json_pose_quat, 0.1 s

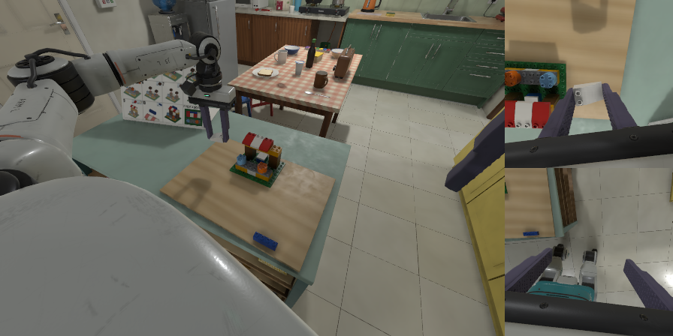R 363 -84 370, 0 0 -100, 0 -100 0, 128. L 460 494 119, 1 0 -100, -39 92 0, 47. Base. Head 41 45. Camera 131 53 512, 53 46 -71, 66 -75 0
{"right": {"position": [0.363, -0.084, 0.370], "rotation": [0.000, -1.000, 0.000, 0.000], "gripper": 0.128}, "left": {"position": [0.460, 0.494, 0.119], "rotation": [0.003, -0.201, 0.980, 0.001], "gripper": 0.047}, "base": [0.000, 0.000, 0.000], "head": [0.720, 0.792]}

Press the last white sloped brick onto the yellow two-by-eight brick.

{"left": {"position": [0.481, 0.455, 0.138], "rotation": [-0.001, -0.352, 0.936, 0.000], "gripper": 0.036}}
